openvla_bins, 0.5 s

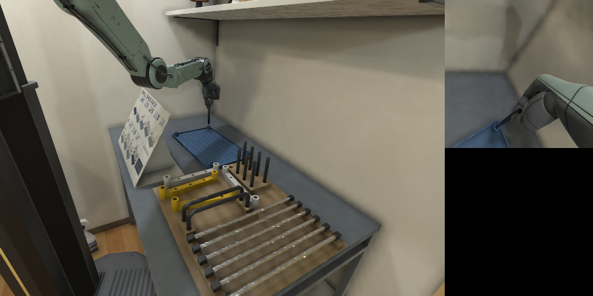R -73 -242 1243, -3 86 50, 40 -45 80, 0, tips 20 43 149, 22 69 150, 8 54 75, -14 51 67. Base. Camera 524, 5 -88 -46

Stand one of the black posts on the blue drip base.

127 130 129 129 128 128 0 128 128 128 128 128 128 128 128 128 128 128 128 128 128 128
